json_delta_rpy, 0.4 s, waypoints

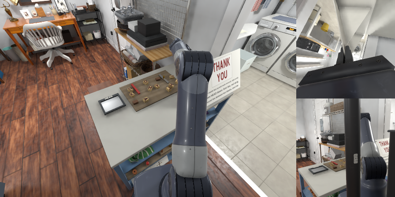R 612 -326 247, -10 -78 -61, 82 29 -50, 3. Base. Head -12 47. Camera 20 136 688, 67 -14 -73, -21 -98 0

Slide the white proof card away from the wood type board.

{"arm": {"position": {"x": 0.4, "y": 1.3, "z": 0.5}, "rotation": {"roll": 0.1, "pitch": 0.0, "yaw": 0.0}, "grip": 0.39}, "head": {"pan": 0.1, "tilt": 0.0}}
